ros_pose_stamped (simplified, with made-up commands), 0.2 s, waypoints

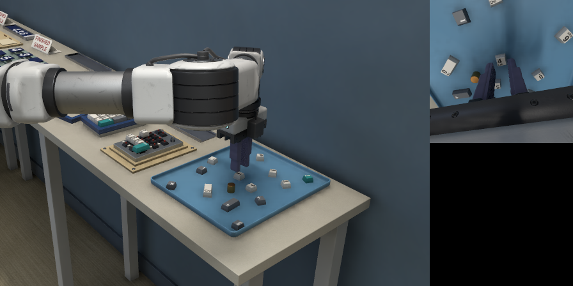R 760 51 42, 0 0 -100, 93 36 0, 21. Base. Camera 225 -798 593, 43 78 -45, 88 -47 3
pose: {position: {x: 0.7604, y: 0.0509, z: 0.0421}, orientation: {x: 0.567, y: 0.824, z: 0.000, w: 0.001}}
gripper: {position: 0.0211}
base: {forward: 0.0000, left: 0.0000, turn_left: 0.000}

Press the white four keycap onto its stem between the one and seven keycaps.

pose: {position: {x: 0.7600, y: 0.0518, z: 0.0291}, orientation: {x: 0.569, y: 0.822, z: 0.000, w: 0.000}}
base: {forward: -0.0006, left: -0.0001, turn_left: 0.000}
